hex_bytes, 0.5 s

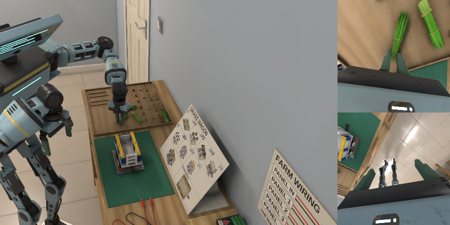R -371 890 999, 0 100 0, -42 0 -91, 110. L -213 1197 1540, 0 100 0, 94 0 -35, 17. Base. Camera 1220, 3 59 81, 100 -5 0

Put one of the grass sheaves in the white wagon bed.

8008008008008008000007E48106D080D8068CDFFF800800800
